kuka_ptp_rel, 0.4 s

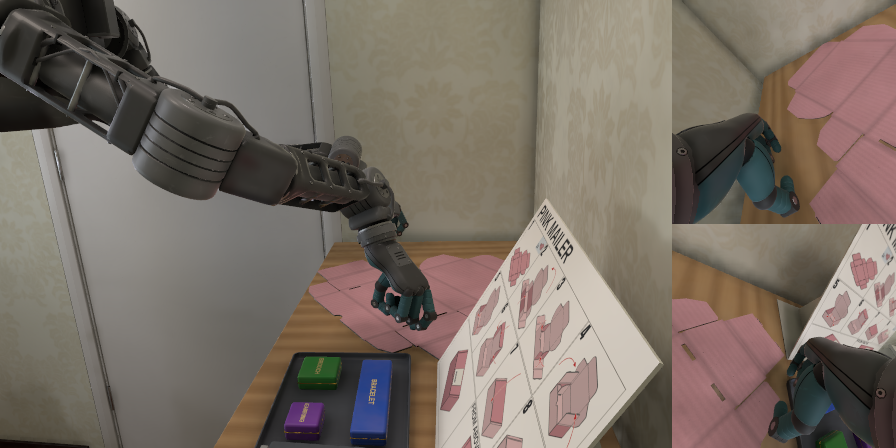R joints 56 30 -88 78 38 -84 108, 547 -205 865, -18 6 -98, 60 -79 -16, 26, tips 16 18 106, 16 75 108, 6 43 74, -10 40 66. L joints 21 12 -20 78 2 -70 26, 593 222 870, -16 4 -99, -98 -15 16, 24, tips 16 -20 106, 16 -74 107, 6 -43 74, -10 -40 66. Torso joints 658. Base. Camera 397 -1003 1283, 7 96 -28, 99 -10 -7

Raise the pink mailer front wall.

R: PTP_REL {A1 -0.72, A2 -0.78, A3 -0.10, A4 -1.61, A5 -0.54, A6 1.04, A7 -0.04}
R: GRIP(16.9)
R: SET_thumb({thumb_x 0.1, thumb_y 6.9, thumb_z -0.9})
R: SET_index({index_x 0.1, index_y -7.4, index_z -1.7})
R: SET_middle({middle_x 0.0, middle_y 0.1, middle_z -0.8})
R: SET_ring({ring_x 0.0, ring_y 0.0, ring_z -1.6})
L: PTP_REL {A1 0.09, A2 -0.08, A3 -0.03, A4 -0.31, A5 -0.05, A6 0.21, A7 0.02}
L: GRIP(20.6)
L: SET_thumb({thumb_x -0.1, thumb_y -1.5, thumb_z 0.4})
L: SET_index({index_x 0.1, index_y 1.7, index_z 0.3})
L: SET_middle({middle_x -0.8, middle_y 0.0, middle_z 0.4})
L: SET_ring({ring_x -0.2, ring_y 1.0, ring_z -0.6})
